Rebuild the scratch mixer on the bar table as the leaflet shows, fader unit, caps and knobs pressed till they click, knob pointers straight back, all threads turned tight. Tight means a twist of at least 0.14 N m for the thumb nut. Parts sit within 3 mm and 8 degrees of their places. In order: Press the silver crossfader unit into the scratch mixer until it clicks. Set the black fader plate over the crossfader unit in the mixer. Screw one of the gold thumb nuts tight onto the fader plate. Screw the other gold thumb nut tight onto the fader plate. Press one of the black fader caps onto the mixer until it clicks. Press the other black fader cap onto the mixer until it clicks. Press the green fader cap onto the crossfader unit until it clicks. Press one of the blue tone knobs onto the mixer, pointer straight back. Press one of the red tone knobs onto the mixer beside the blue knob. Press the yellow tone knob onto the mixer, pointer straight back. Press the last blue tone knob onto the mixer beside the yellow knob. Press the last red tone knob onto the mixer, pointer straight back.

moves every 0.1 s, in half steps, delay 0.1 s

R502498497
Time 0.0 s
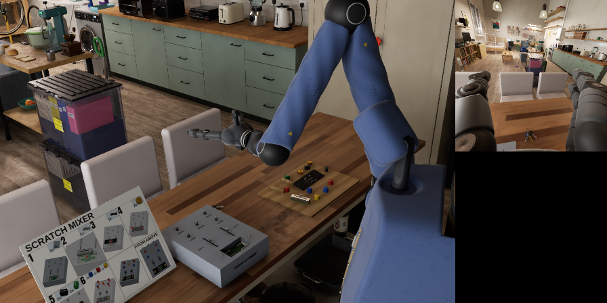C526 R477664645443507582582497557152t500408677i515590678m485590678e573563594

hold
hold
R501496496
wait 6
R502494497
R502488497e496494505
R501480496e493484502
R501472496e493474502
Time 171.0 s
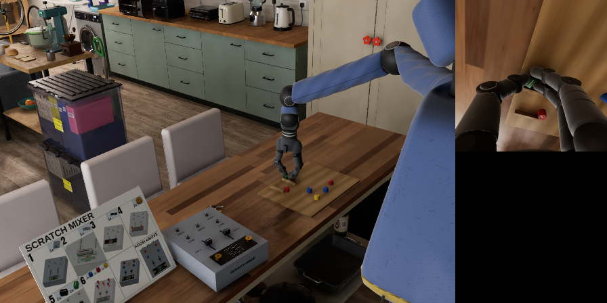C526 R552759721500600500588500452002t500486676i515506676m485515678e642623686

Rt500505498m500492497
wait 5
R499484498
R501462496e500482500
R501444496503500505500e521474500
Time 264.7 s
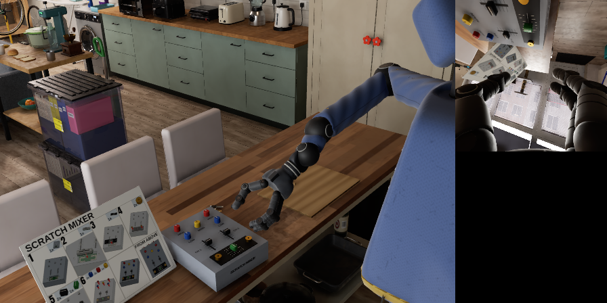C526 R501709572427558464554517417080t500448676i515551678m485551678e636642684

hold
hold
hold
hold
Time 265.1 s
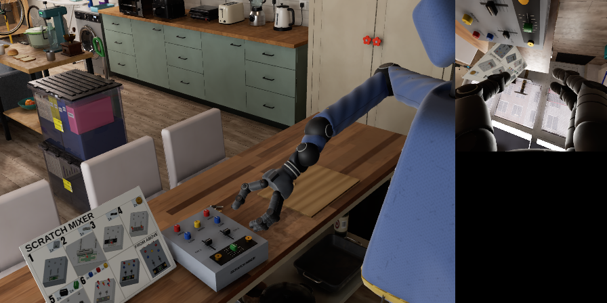C526 R501709572427558464554517417080t500448676i515551678m485551678e636642684

done
